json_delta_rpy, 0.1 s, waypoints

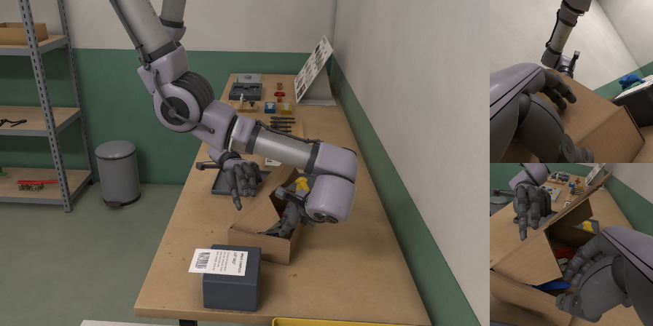R 363 -111 925, -44 10 -89, 1 99 11, 19, tips 16 28 124, 22 62 126, 5 62 125, -12 41 60, -27 39 54. L 235 -4 912, 42 -68 -60, -45 42 -79, 66, tips 15 -7 124, 24 -87 125, 5 -88 125, -11 -40 66, -27 -38 60. Base. Camera 480 -883 1468, -24 86 -44, 96 27 0

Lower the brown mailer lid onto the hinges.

{"right": {"position": {"x": 11.3, "y": -4.2, "z": 0.5}, "rotation": {"roll": 2.2, "pitch": -5.5, "yaw": -0.3}, "grip": 0.33, "thumb": {"thumb_x": -1.0, "thumb_y": -7.6, "thumb_z": 0.0}, "index": {"index_x": 0.6, "index_y": 8.1, "index_z": 0.0}, "middle": {"middle_x": 0.0, "middle_y": 8.1, "middle_z": 0.0}, "ring": {"ring_x": -0.2, "ring_y": -0.6, "ring_z": 4.4}, "little": {"little_x": -0.1, "little_y": -0.5, "little_z": 2.9}}, "left": {"position": {"x": -0.2, "y": -0.4, "z": -0.1}, "rotation": {"roll": -0.1, "pitch": -0.7, "yaw": 0.0}, "thumb": {"thumb_x": 0.1, "thumb_y": 0.2, "thumb_z": 0.0}, "index": {"index_x": 0.5, "index_y": -0.6, "index_z": 0.3}, "middle": {"middle_x": 0.0, "middle_y": 1.5, "middle_z": 0.0}, "ring": {"ring_x": -0.3, "ring_y": 0.1, "ring_z": -1.1}, "little": {"little_x": -0.3, "little_y": -0.1, "little_z": -0.4}}, "base": {"forward": 0.0, "left": -0.7, "turn_left": 0.0}}
